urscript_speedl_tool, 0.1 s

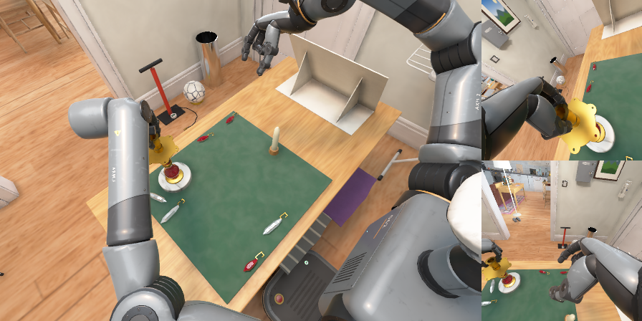R 24 342 503, -41 88 -26, -41 8 91, 33, tips 17 13 123, 27 80 125, 6 44 75, -13 40 67. L -268 506 403, -1 100 0, 0 0 -100, 23, tips 17 -22 123, 25 -63 125, 6 -61 125, -13 -42 57. Camera 762, -3 84 54, 100 3 0

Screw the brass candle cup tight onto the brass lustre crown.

speedl(in_tool([0.001, 0.000, 0.000, 0.00, 0.00, 0.00]), a=5) # right
rq_move(168) # right
set_thumb([0.000, 0.000, 0.000]) # right
set_index([0.000, 0.000, 0.000]) # right
set_middle([0.000, 0.000, 0.000]) # right
set_ring([0.000, 0.000, 0.000]) # right
speedl(in_tool([0.003, 0.005, 0.005, -0.03, 0.00, 1.49]), a=5) # left
rq_move(232) # left
set_thumb([0.000, 0.000, 0.000]) # left
set_index([0.000, 0.000, 0.000]) # left
set_middle([0.000, 0.000, 0.000]) # left
set_ring([0.000, 0.000, 0.000]) # left
